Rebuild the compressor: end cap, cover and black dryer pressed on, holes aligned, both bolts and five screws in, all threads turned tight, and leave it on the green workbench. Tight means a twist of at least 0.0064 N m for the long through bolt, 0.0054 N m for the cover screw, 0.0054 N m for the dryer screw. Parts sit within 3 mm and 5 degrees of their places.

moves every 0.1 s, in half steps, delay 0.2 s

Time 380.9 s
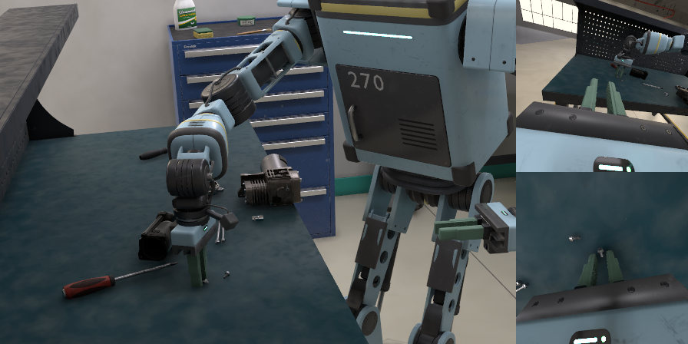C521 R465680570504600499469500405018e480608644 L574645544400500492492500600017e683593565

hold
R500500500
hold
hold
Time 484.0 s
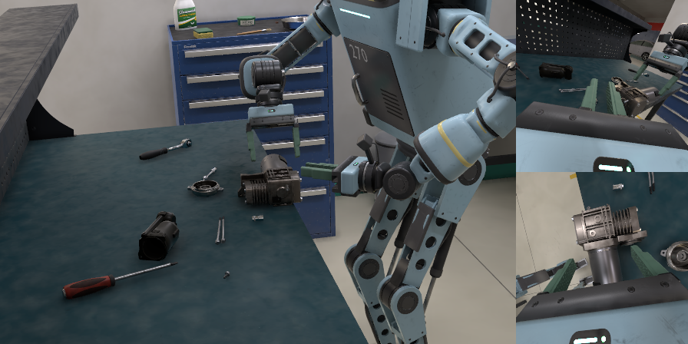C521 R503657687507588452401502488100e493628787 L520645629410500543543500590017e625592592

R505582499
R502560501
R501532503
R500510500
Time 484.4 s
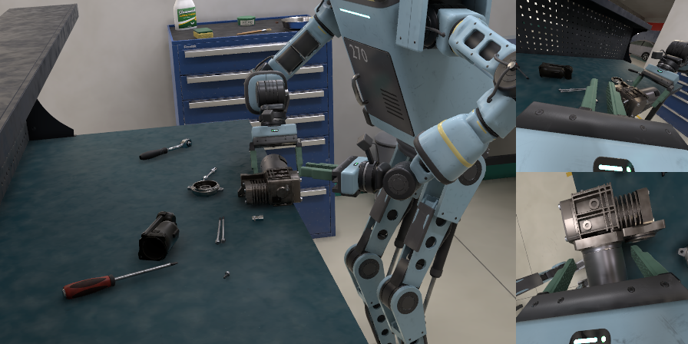C521 R504671686506588452400501490099e497633788 L520645629410500543543500590017e625592592

hold
R500500500500500500460
R500500500500500500460
R500500500500500500460
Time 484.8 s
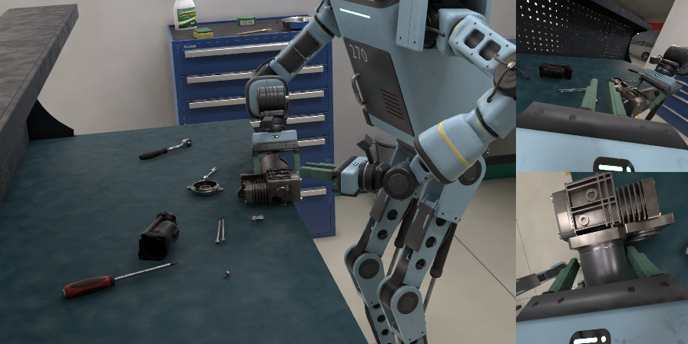C521 R504674686506587452400501490081e498635789 L520645629410500543543500590017e625592592

R504500500500500500490
R504500500500500500490
R504500500500500500490
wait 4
R504482500
R504462500
R503444499
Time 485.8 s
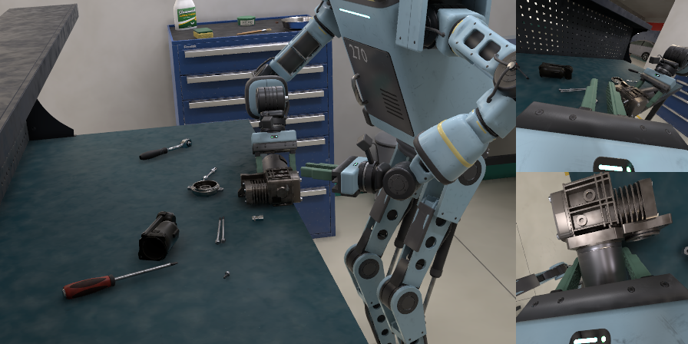C521 R504674686505587452400501491069e498635789 L520645629410500543543500590017e625592592

R500432496495500501500
R498442496495510501500
R498450492491524504500
R498452496492540502500
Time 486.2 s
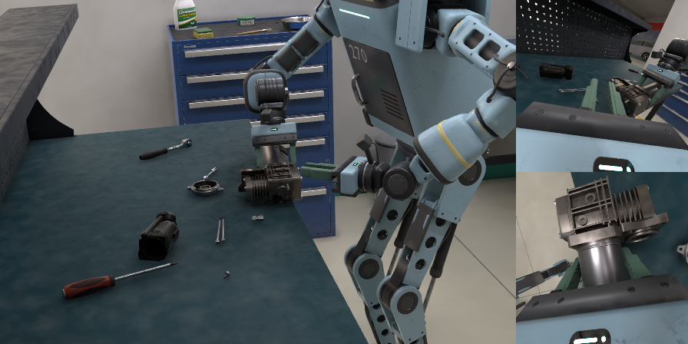C521 R504667687505589455400502492069e496632787 L520645629410500543543501590017e625592592

R501464498492550502500
R500476496492554505500
R502486497493554503500e535534477
R500482496493554503500e523520474
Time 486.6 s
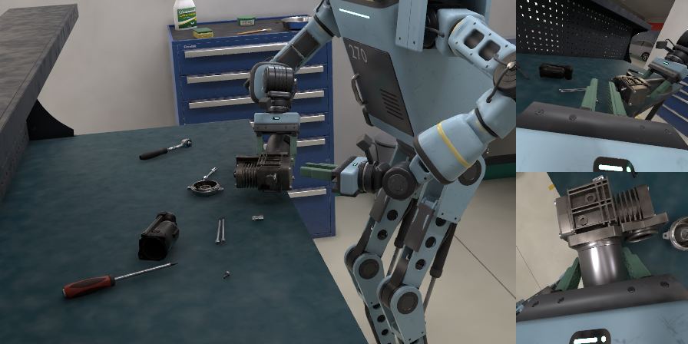C521 R503662686489589455403501526069e500635783 L520645629410500543543500590017e625592592

R499482497493556503500e494490471
R499482497492556505500e478470466
R501484498495554504500e476464462
R502484501497554505500e477460456
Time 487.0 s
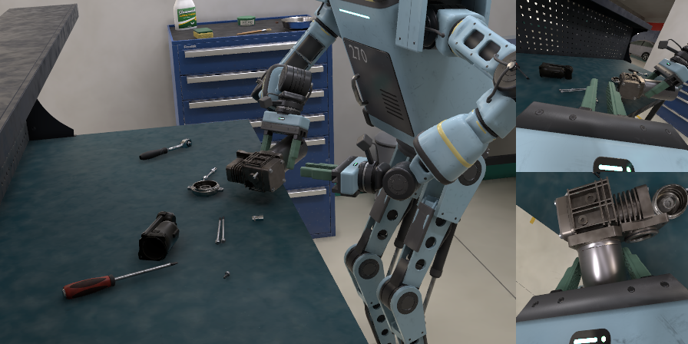C521 R503662686471589464424501565069e501636775 L520645629410500543543500590017e625592592

R502484501497554505500e479458453
R503486502497554505500e486458450
R502484504499556506500e490458447
R502486504500556507500e492456447
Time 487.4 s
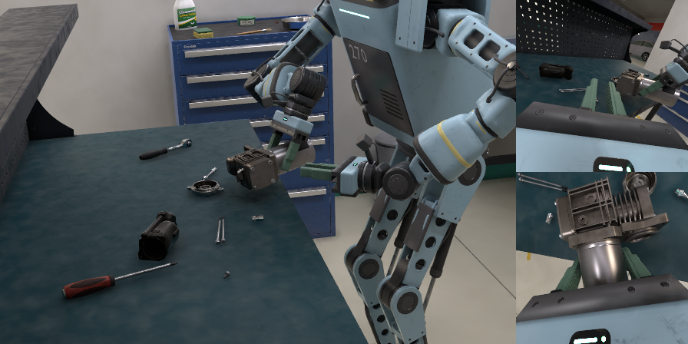C521 R503662685459589480459501591069e497628765 L520645629410500543543500590017e624592592

R505486503500556507500e495456446
R505484503499554506500e497454450
R505484503500554507500e499454451
R505486503502556504500e503454453
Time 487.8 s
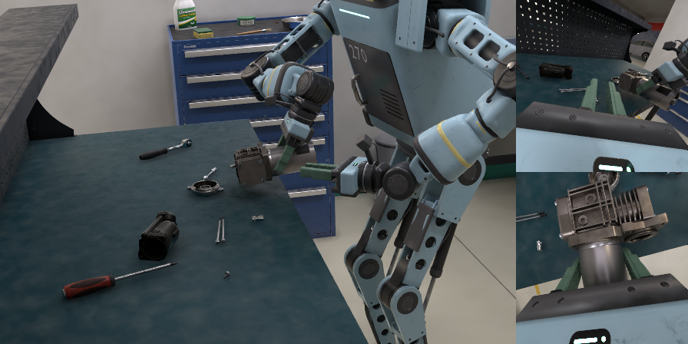C521 R504662686454589500502501600069e497620754 L520645629410500543543500590017e624592592

R508488502503552502500e504458458
R506484501502530504500e502470473
Re500484488
R501486503504500505500
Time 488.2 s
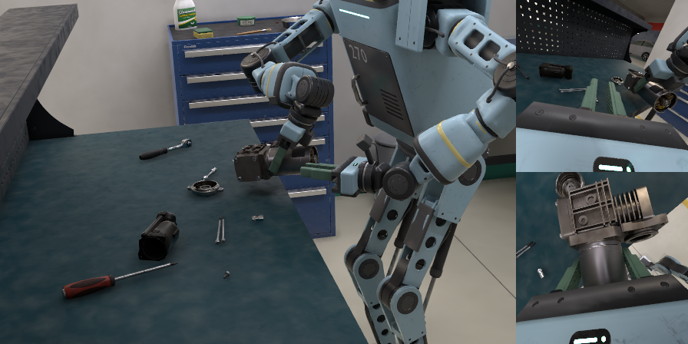C521 R505662686459589517539500592069e497614747 L520645629410500543543500590017e625592592

R501486503
R502486501506500506500
hold
R504484500506500506500
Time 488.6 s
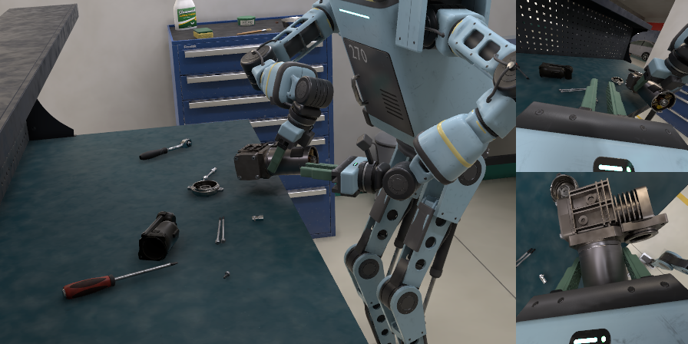C521 R505662686459589519542501591069e497612746 L520645629410500543543500590017e624592592

B500501500
B500504499
B501507498
B501510498
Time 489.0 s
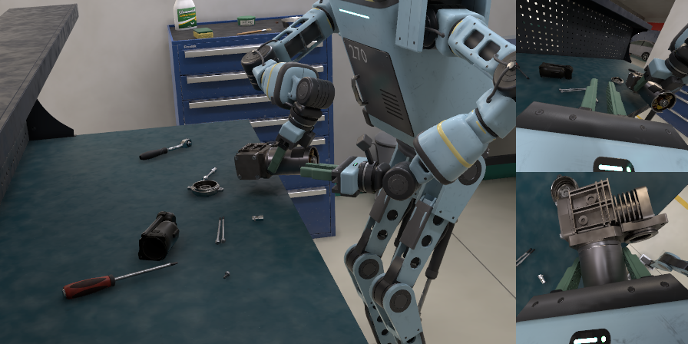C521 R505662686458589520542500591069e498612745 L520645629410500543543500590017e625592592

B501513498
B501515497
B502518496
R503486499 B502520496
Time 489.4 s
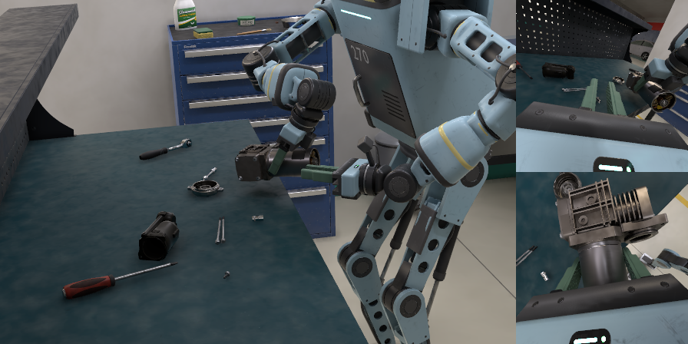C521 R506662682458589520543500590069e499612741 L521645625410500544544500590017e625592586

R503486499504500505500 B502523495
R503486499 B502525495
B503527494
B503529494
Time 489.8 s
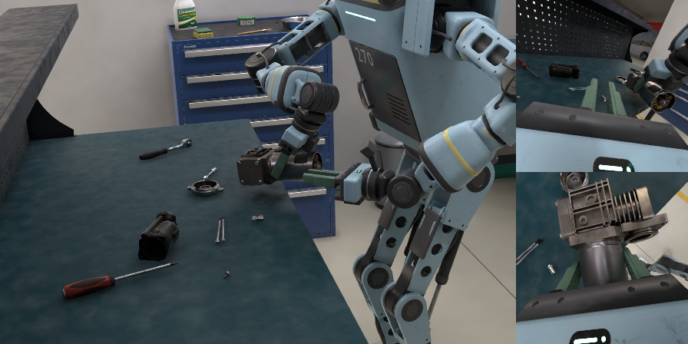C521 R507662674458588521544500590069e502612732 L521645617411500545545500589017e625592576

R503486499 B503531493
B503532493
B503534493
B503535493
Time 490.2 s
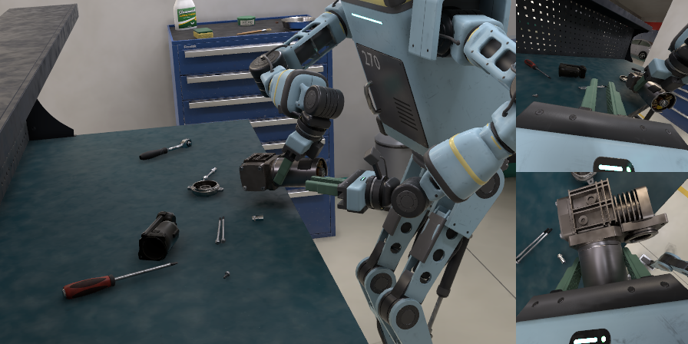C521 R509662663459588522546500589069e505612721 L522645605412500547547500588017e625592562

B504536492
B504537492
B504538492
B503539492
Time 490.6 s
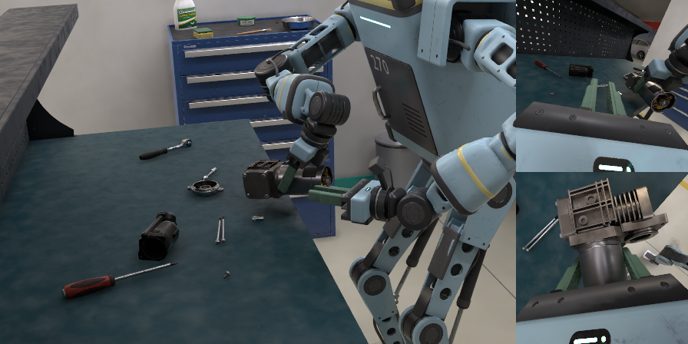C521 R511662651459588523548500588069e508612711 L523645593413500548548500587017e625592550

B503539492
B504539492
B504539492
B504539492
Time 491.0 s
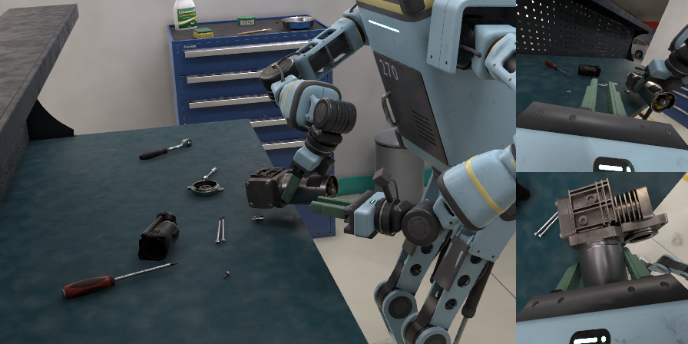C521 R514662637460588524550500587069e511612696 L524645578414500551551500586017e625592532

B504538492
B504537492
B503537492
B503536492
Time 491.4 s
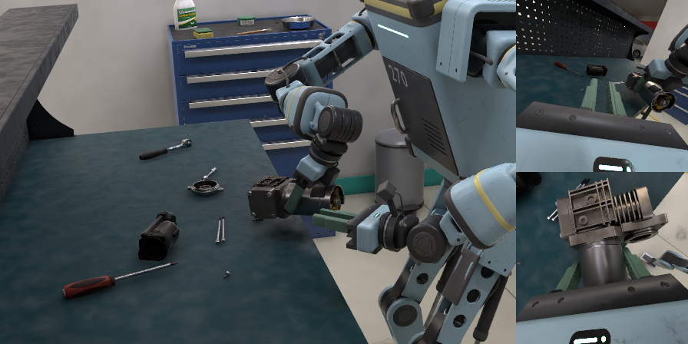C521 R515662620460588525552500585069e515612678 L524645561415500553553500585017e623592511

B503534493
B503532493
B503531493
B503529494
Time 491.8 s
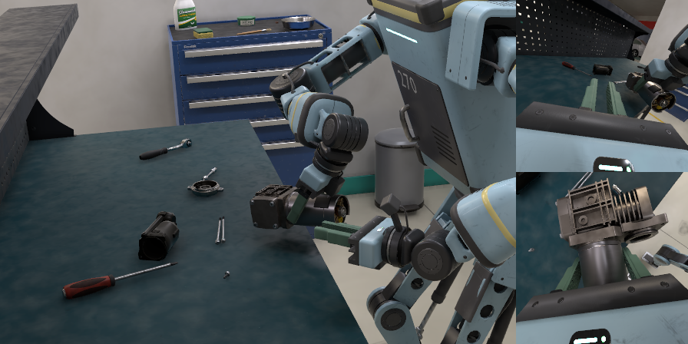C521 R517662606461588526554500584069e518612665 L524645548416500555555500584017e622592495

B503527495
B502525495
B502523495
B502521495
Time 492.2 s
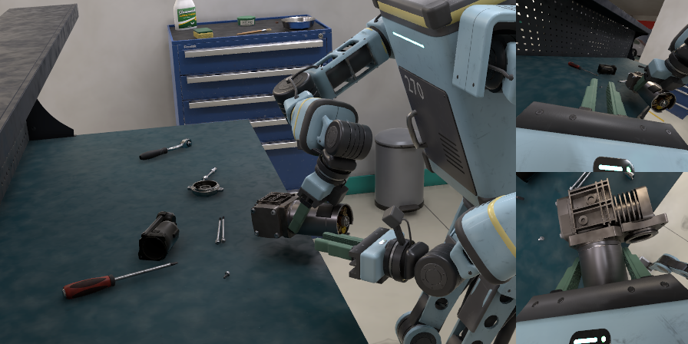C521 R517662595461588526556500583069e520612654 L524645537417500556556500583017e621592483

B502518496
B502516497
B501513498
B501510498
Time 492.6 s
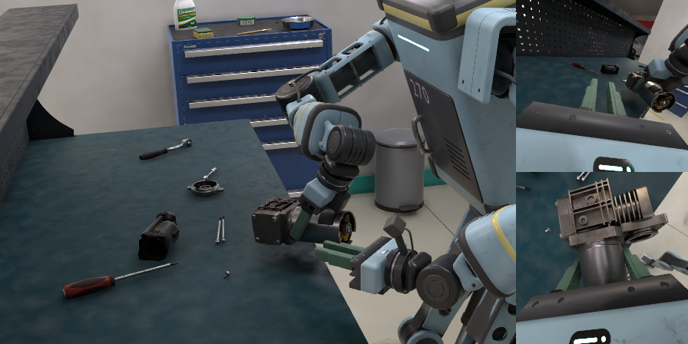C521 R518662588462588527557500582069e521612647 L523645529418500558558500582017e620592474

B500507498
B500504499
hold
hold
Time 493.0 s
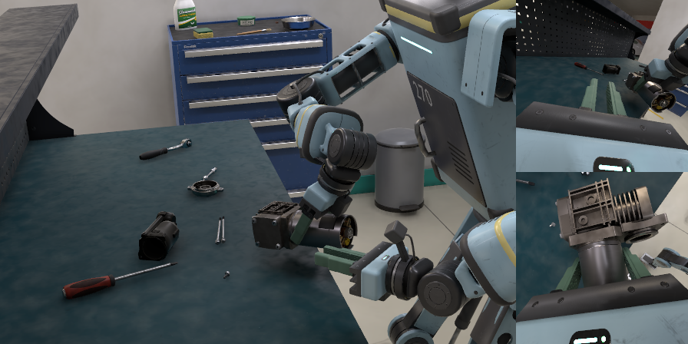C521 R518662584462588527557500582069e521612644 L523645525419500558558500581017e619592471

hold
R504506500e499496502
R503528502e497494501
R502536504e497488498
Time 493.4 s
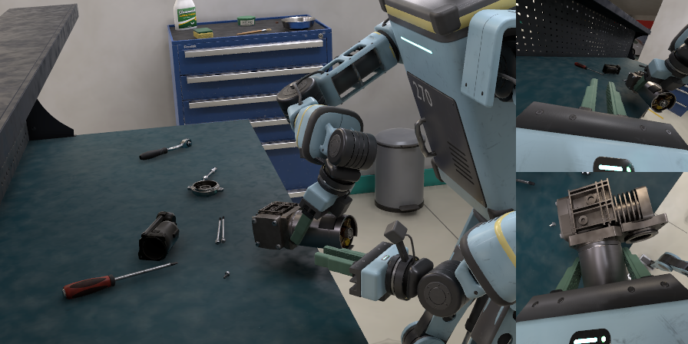C521 R518662584462588527557500582069e521612644 L523645526419500558558500581017e619592471

R498528503e496484495
R500510500e499484495
Re498492499
hold
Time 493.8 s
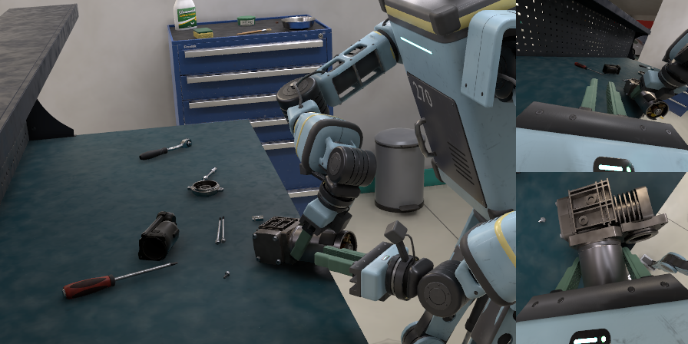C521 R518672585461588528558500582069e521611643 L523645525419500558558500581017e619592471

R502492501
R502492501500500500500
R502496501
R502500501
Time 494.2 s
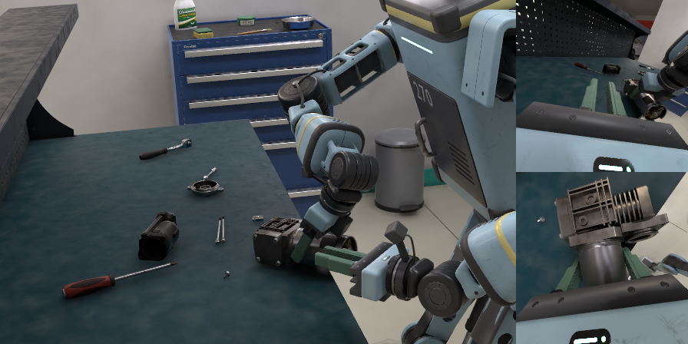C521 R518672585460587528558500582069e521611643 L523645525419500558558500581017e619592471

R502504501
R501506503
R499504502
R498506503498500499500
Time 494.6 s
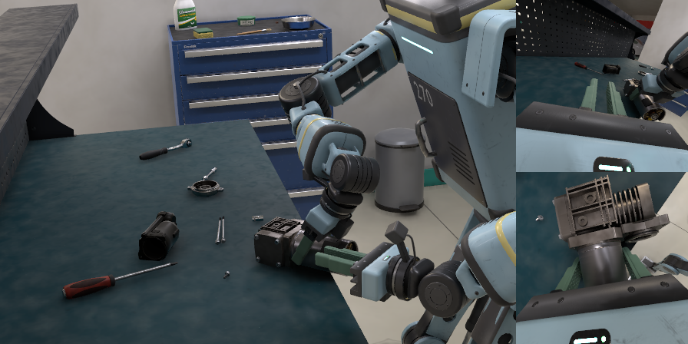C521 R518674584461587528558499582069e522612642 L523645525419500558558500581017e619592471

R503488499505500503500
hold
hold
hold
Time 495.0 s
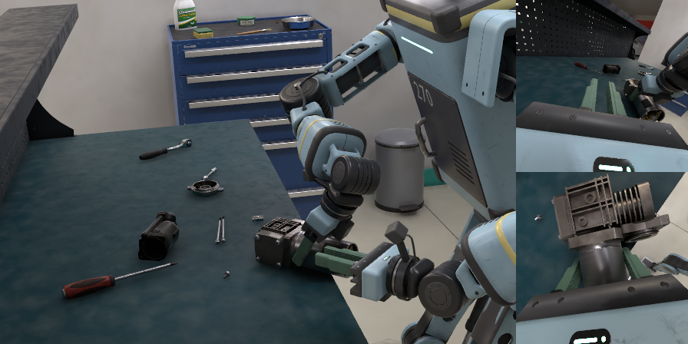C521 R518674584460587529558499581069e522612641 L523645525419500558558500581017e619592471

hold
hold
R503492499
R503498499
hold
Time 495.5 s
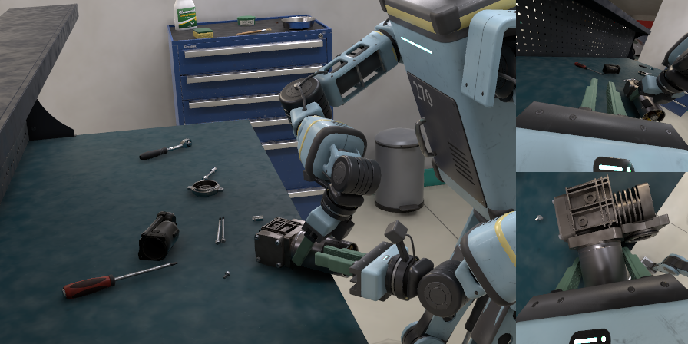C521 R518674584460587529558499581069e522612641 L523645525419500558558500581017e619592471

hold
hold
hold
R504488498505500503500
hold
